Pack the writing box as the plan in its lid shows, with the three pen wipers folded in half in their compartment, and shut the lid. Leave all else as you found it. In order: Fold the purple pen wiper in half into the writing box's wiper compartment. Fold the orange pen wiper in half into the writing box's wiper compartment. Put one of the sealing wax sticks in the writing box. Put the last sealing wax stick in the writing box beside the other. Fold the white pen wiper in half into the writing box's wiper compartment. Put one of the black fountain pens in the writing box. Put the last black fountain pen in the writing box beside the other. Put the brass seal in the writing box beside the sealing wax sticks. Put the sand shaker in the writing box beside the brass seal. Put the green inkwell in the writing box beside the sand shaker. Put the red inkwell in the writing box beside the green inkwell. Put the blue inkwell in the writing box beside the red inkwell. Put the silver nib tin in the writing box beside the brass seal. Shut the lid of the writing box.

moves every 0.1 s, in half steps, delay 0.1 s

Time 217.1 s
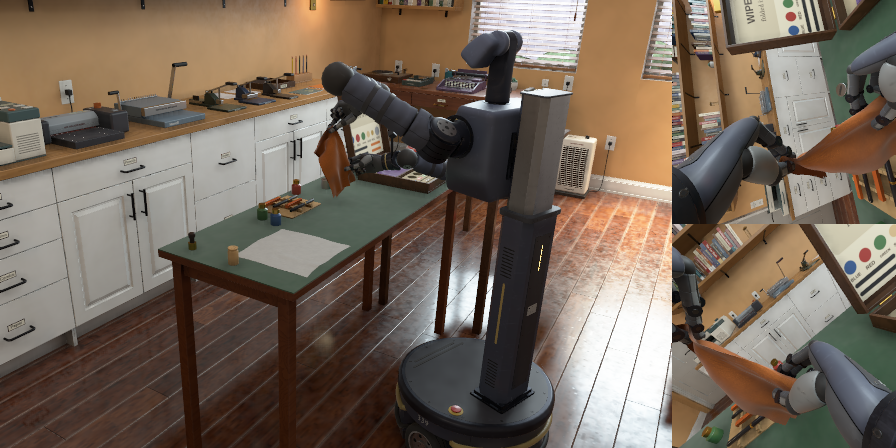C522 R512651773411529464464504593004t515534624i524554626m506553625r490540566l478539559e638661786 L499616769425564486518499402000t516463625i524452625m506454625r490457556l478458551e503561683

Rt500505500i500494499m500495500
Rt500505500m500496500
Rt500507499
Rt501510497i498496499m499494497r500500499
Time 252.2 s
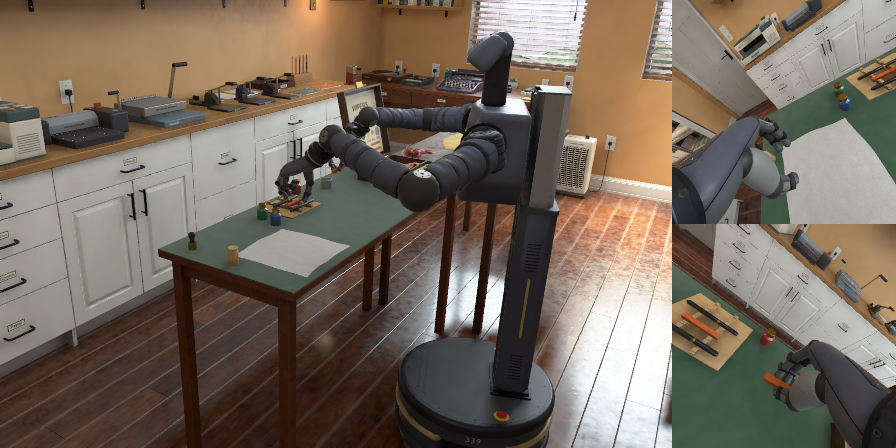C522 R508653784496600495413499549007t515536625i524559625m506558625r490542556l478542551e598615824 L475637649495599512593509463039t514480624i524426625m506426625r490460566l479461560e550606572

R571500547
R573500546498500502500
R573500546498500502500
R573500546499500504500
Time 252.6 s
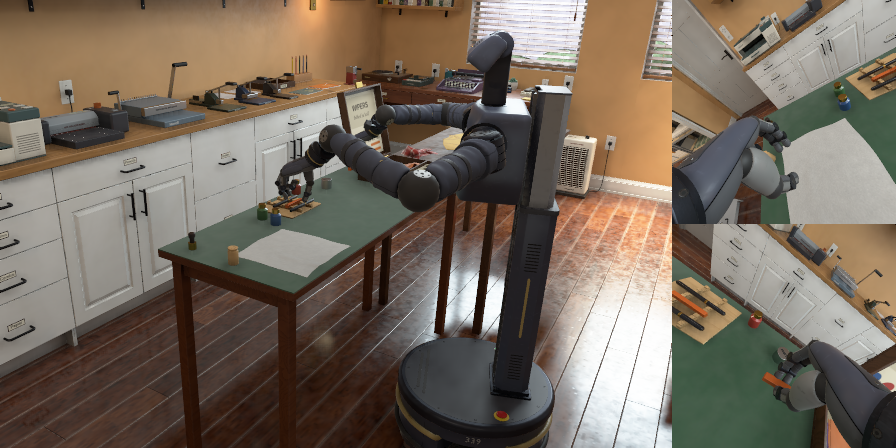C522 R523653794495600494413498549007t515536625i524559625m506558625r490542556l478542551e619608829 L475637649495599512593509463039t514480624i524426625m506426625r490460566l479461560e550606572

R573500546499500504500i498493497r500501500
R573500546499500504500
R573500546499498504500
R573500546497498505500
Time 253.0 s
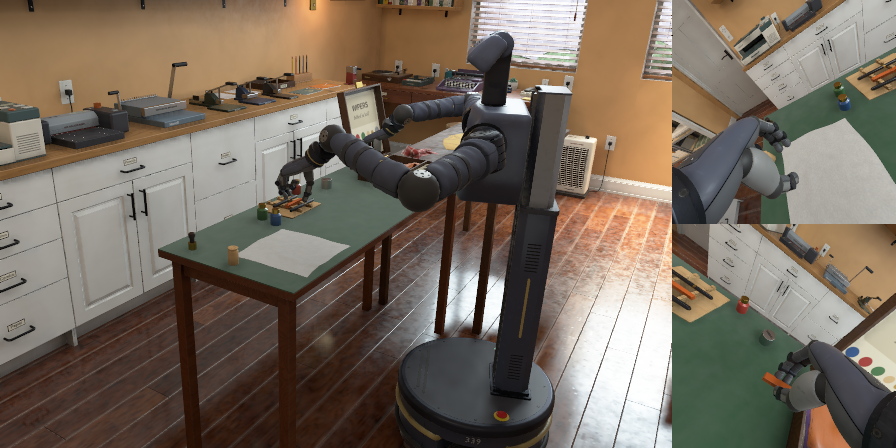C522 R539653803491599494413495549007t514536625i523559625m506558625r490543556l478542551e641596828 L475637649495599512593509463039t514480624i524426625m506426625r490460566l479461560e550606572

R573500546
R571500547498500502500e584444462
R571502547499500504500e581452457
R571500547
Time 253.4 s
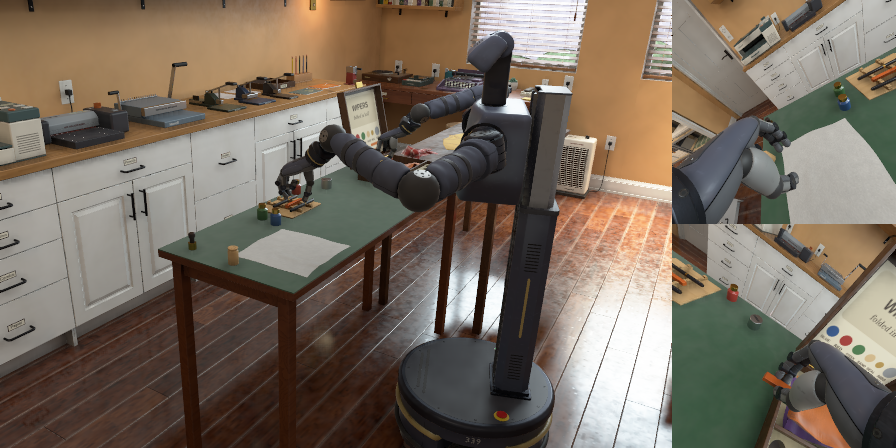C522 R554653813489599492413494548007t514536625i523559625m506558625r490543556l478542551e660584820 L475637649495599512593509463039t514480624i524426625m506426625r490460566l479461560e550606572

R573500546
R573502546500500500500
R571502547498500502500
R571504545
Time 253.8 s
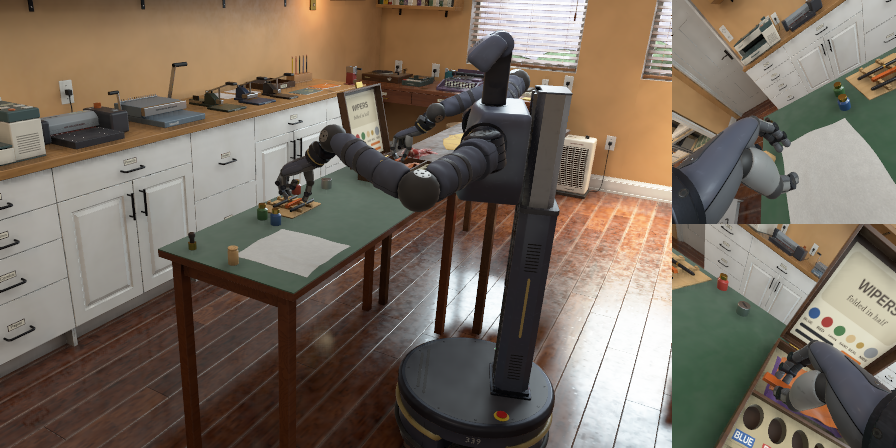C522 R569654823487599492413492548007t514536625i523559625m506558625r490543556l478542551e671573809 L476637649495599511593509463039t514480624i524426625m506426625r490460566l479461560e550606572

R571506545e506436462
R569510545e510458469
R569514549502500498500e539512471
R569518549e567558470
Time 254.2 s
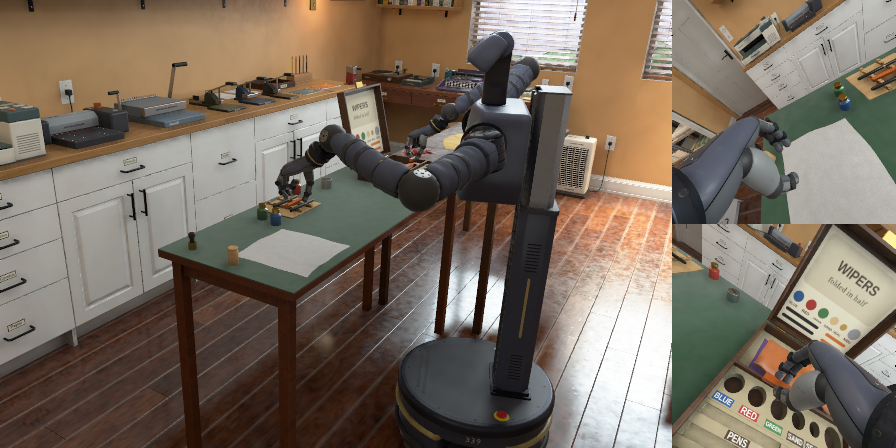C522 R584655833486599492413492548007t514536625i523559625m506558625r490543556l478542551e675566802 L475637649495599512593509463039t514480624i524426625m506426625r490460566l479461560e550606572

R571522545500500500500
R570526543
R568528541
R561524538
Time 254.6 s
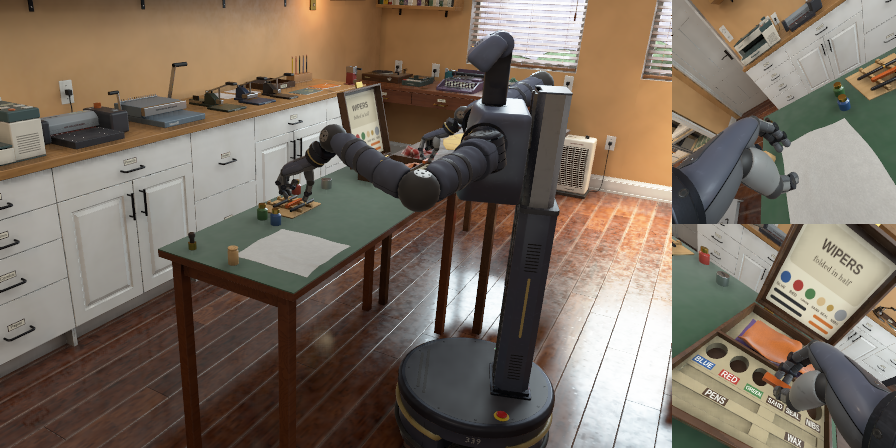C522 R599660842486599492413492549007t514536625i523559625m506558625r490543556l478542551e688582796 L476637649495599512593509463039t514480624i524426625m506426625r490460566l479461560e550606572

R552522534
R537516523
R523510514
R512504508
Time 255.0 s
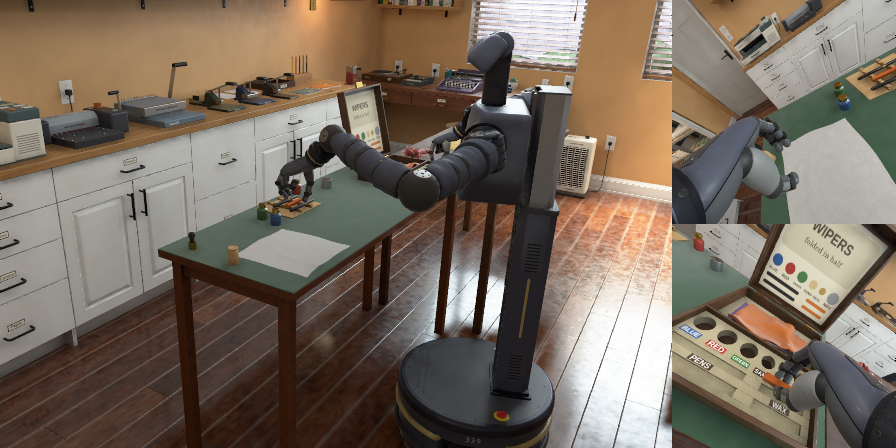C522 R609664849486599492413492548007t514536625i523559625m506558625r490543556l478542551e691590793 L476637649495599511593509463039t514480624i524426625m506426625r490460566l479461560e550606572

hold
R500498500
hold
hold
hold
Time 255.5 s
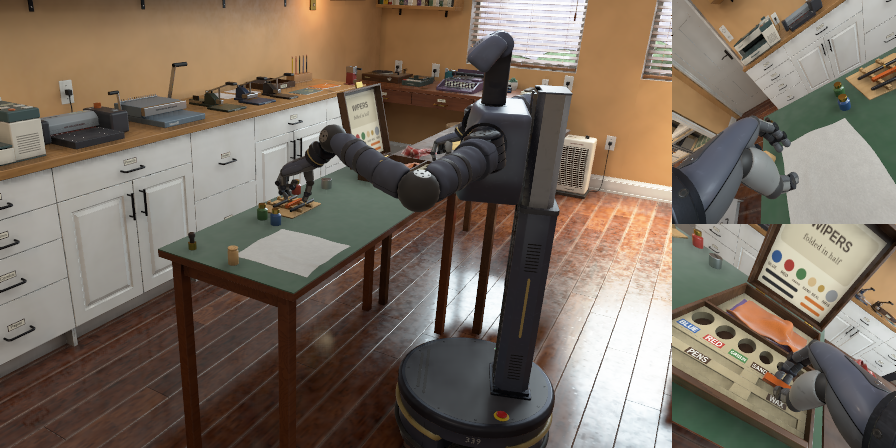C522 R610665849487599492413492549007t514536625i523559625m506558625r490543556l478542551e692590793 L476637649495599511593509463039t514480624i524426625m506426625r490460566l479461560e550606572

hold
R498502500
R498506500
R500512500500498500500
R500516500
R500516502
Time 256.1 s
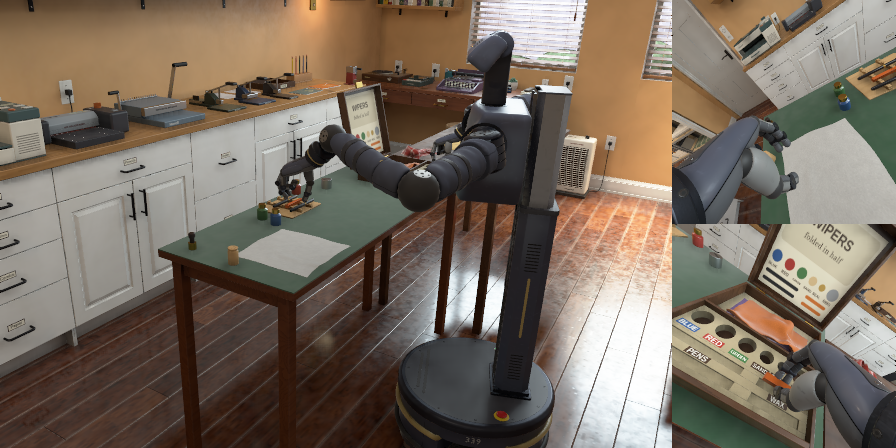C522 R610666849487599492413492548007t514536625i523559625m506558625r490543556l478542551e691591793 L475637649495599511593509463039t514480624i524426625m506426625r490460566l479461560e550606572

R498516502
R500514500
R500512498
R500510500
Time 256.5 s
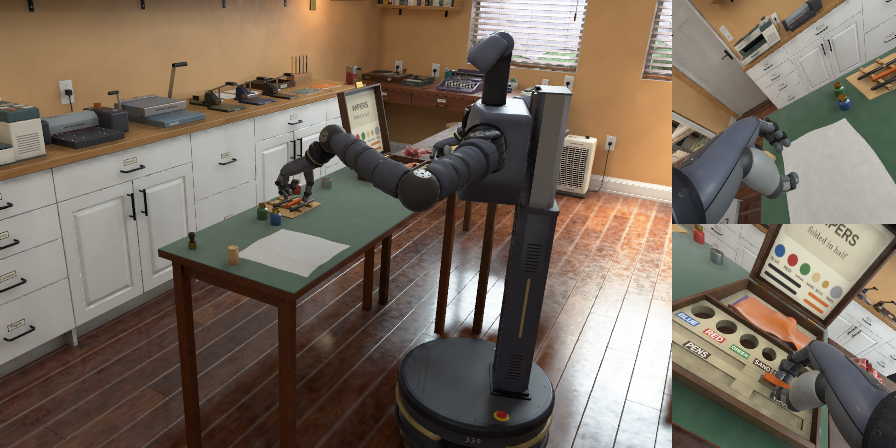C522 R610670849487599492412492548007t514536625i523559625m506558625r490543556l478542551e691593794 L475637649495599511593509463039t514480624i524426625m506426625r490460566l479461560e550606572

hold
R500504500
hold
hold
hold
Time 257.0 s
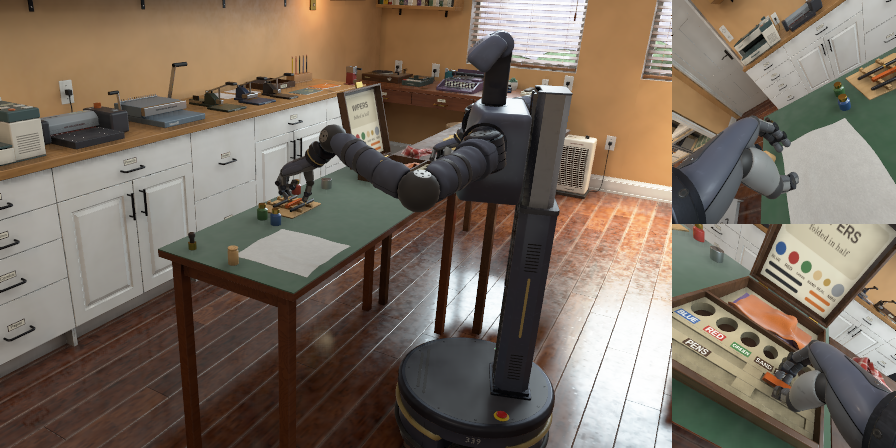C522 R610671849487599492412492548007t514536625i523559625m506558625r490543556l478542551e691593794 L476637649495599511593509463039t514480624i524426625m506426625r490460566l479461560e550606572

hold
R500504500
R500504500500502500500
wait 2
R502506500t501510497i500495499m500495498
Rt500503499i500498499m500498499
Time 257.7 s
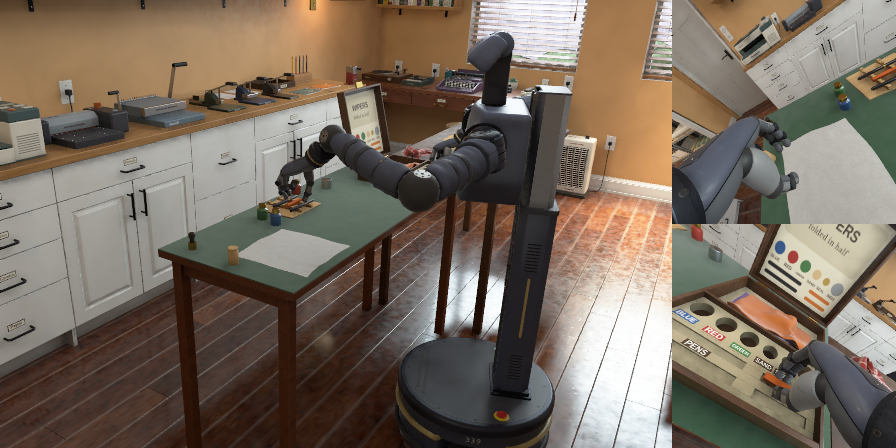C522 R610671849487599492413492549007t514536625i523559625m506558625r490543556l478542551e691593794 L476637649495599512593509463039t514480624i524426625m506426625r490460566l479461560e550606572

Rt500499500i500501500m500501500
Rt500497500i499502500m500502500
Rt500496500i499503500m500503500
Rt500494501i500504500m500504500
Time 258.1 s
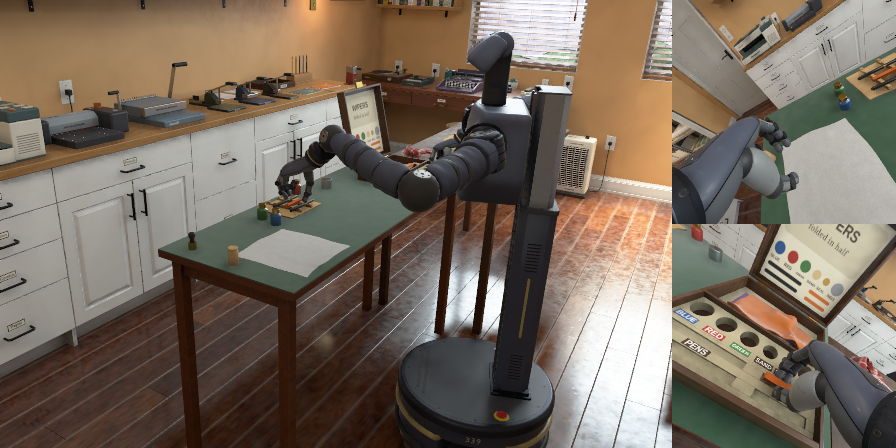C522 R610671849487599493413492548010t514536624i523561625m506560625r490543556l478542551e691593794 L475637649495599512593509463039t514480624i524426625m506426625r490460566l479461560e550606572

R500504500t500494501m500504500
Rt500493501i500499500m500504500
Rt500492501m500501500
Rt500492501
